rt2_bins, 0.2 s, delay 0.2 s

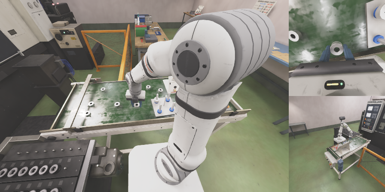R 392 154 76, 0 0 -100, -16 -99 0, 39. Base. Head -6 48. Camera 2 142 597, 66 -7 -74, -10 -100 0

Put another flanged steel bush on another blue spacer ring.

0 125 108 139 128 128 112 187 128 128 128 128 128
